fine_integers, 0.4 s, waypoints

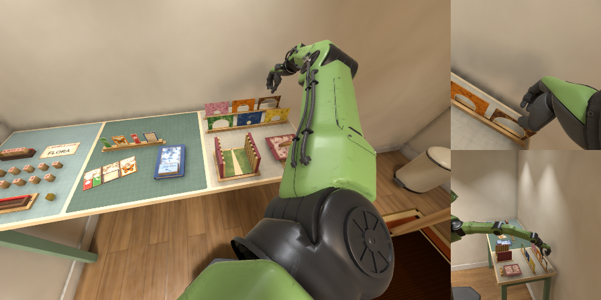R 501 -739 136, 10 0 -100, 85 -53 8, 19, tips 15 30 124, 24 63 125, 6 63 126, -10 40 66. Base. Head -43 49. Camera 107 -54 543, 48 -45 -76, -68 -73 0
50109,-73914,13567,26998,15014,1306,1860,1519,2971,12442,2387,6329,12500,595,6333,12553,-1027,4050,6589,0,0,0,-7541,8563

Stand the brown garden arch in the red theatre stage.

50106,-73940,10302,27006,15032,1313,1839,1513,3037,12403,2389,6260,12482,596,6358,12555,-1029,4050,6579,3,0,6,-7538,8563
